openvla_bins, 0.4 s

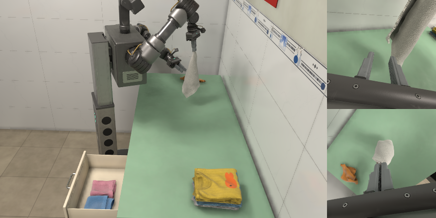R 203 -392 1863, 14 86 49, -52 48 -70, 2. L 144 -285 2079, 69 66 -29, -60 31 -73, 32. Base. Camera 1838, 3 -85 -53

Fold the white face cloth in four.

127 125 127 127 163 150 0 131 130 117 125 156 111 75 128 128 128
